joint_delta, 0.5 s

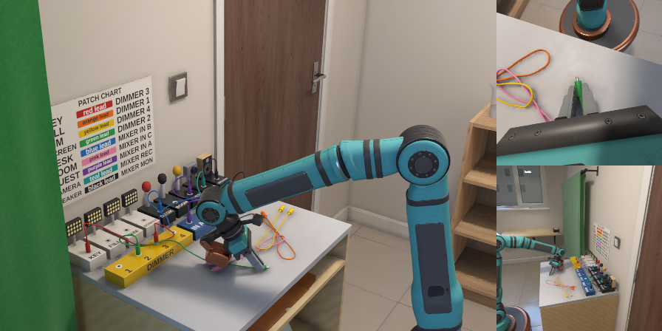R joints -46 6 110 -7 97 -11, 431 340 16, -30 -47 -83, -84 54 0, 12. Camera -710 1126 949, 76 -50 -41, -54 -84 2

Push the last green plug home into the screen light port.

R509464479512475487489
